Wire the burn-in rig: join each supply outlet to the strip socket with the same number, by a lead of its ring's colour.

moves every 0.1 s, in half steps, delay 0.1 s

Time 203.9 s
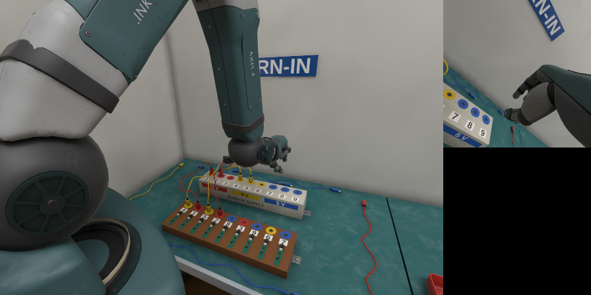C523 R546578396536587534553451569014t515526624i515567625m506544574e498462337

R582516502519526521500
R584516501519526521500
R587516501520526520500
R587516501520526520500
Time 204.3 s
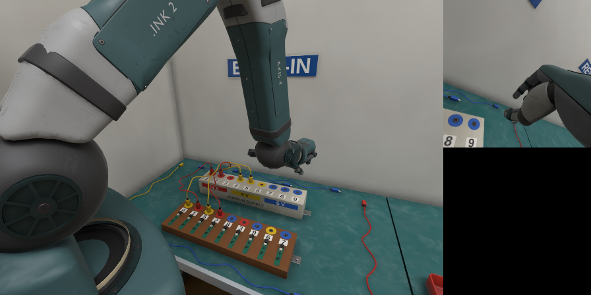C523 R563582397529587540572452550014t515526624i515567625m506544574e506468337

R586516499520524520500
R586516499520524520500
R587516501523524520500
R587518501525524519500
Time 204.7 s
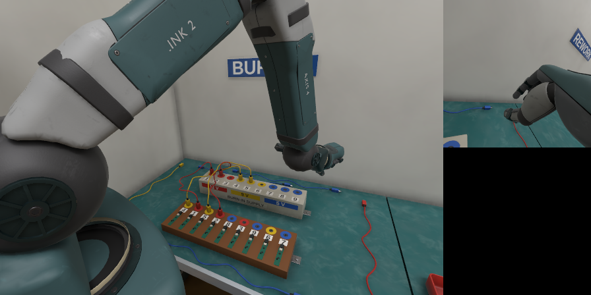C523 R581585398524584549586459529014t515526624i515567625m506544574e514476336

R588518500523524517500
R588518500523524517500
R590518501525524519500
R590518501525524519500
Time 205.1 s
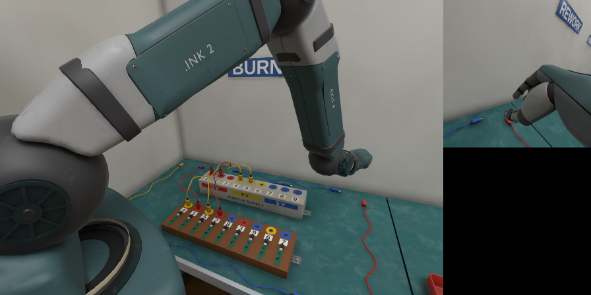C523 R599589399522578559595468506014t515526624i515567625m506544574e521486336

R588520500523522517500
R584526498525522516500
R577534498526522518500
R563552499526520518500
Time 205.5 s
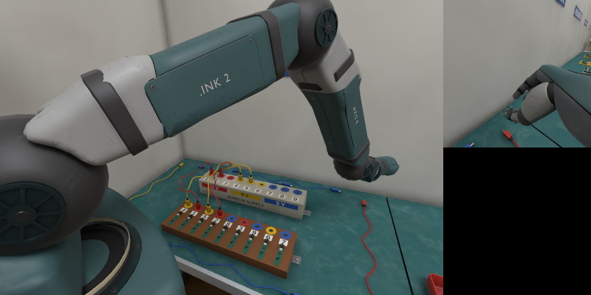C523 R617594400522569569597482486014t515526624i515567625m506544574e528499335

R546570497526520518500
R530586497525518516500
R520590497524516514500
R510578497516510508500
